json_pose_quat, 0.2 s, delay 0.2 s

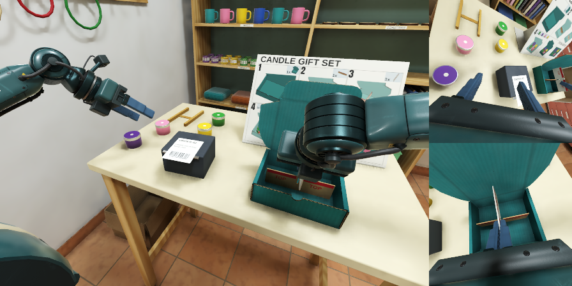R 491 2 103, 65 2 -76, 2 -100 -1, 2. L 482 427 145, 60 -43 -67, -24 -90 37, 76. Base. Head 25 32. Camera 111 37 370, 77 35 -53, 42 -91 0
{"right": {"position": [0.491, 0.002, 0.103], "rotation": [0.008, -0.938, -0.009, -0.345], "gripper": 0.002}, "left": {"position": [0.482, 0.427, 0.145], "rotation": [0.220, 0.912, -0.047, 0.343], "gripper": 0.076}, "base": [0.000, 0.000, 0.000], "head": [0.430, 0.562]}

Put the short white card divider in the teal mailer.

{"right": {"gripper": 0.000}, "left": {"position": [0.495, 0.458, 0.134], "rotation": [0.100, 0.949, 0.034, 0.297]}}
